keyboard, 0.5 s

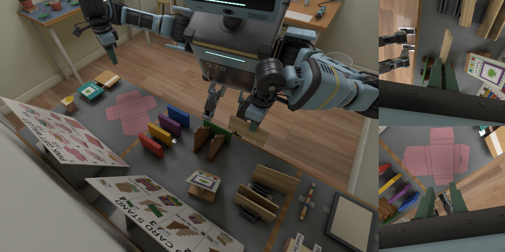R -330 485 730, 0 100 0, -53 0 85, 28. L 198 547 412, 2 100 -2, -57 0 -82, 4. Base. Camera 785, -2 79 61, 100 3 0

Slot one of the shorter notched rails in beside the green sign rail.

L> a72 f23 w78 k1 l1 x4
